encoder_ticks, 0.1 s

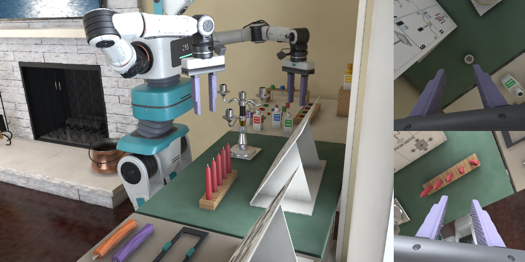R joints 140 57 -122 126 -63 85 95, 340 -241 1080, 0 0 -100, -57 -82 0, 44. L joints 97 39 -94 85 -85 91 -75, 526 223 998, 0 0 -100, -86 50 0, 52. Torso joints 399. Base. Camera 857 -1291 1426, -44 83 -34, 89 45 -5
3635,2699,660,3483,1329,3019,3129,44,3146,2495,982,3010,1083,3084,1194,52,399,0,0,2048

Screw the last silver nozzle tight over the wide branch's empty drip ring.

3635,2699,660,3483,1329,3020,3129,44,3116,2517,968,3027,1057,3046,1291,52,399,0,0,2048
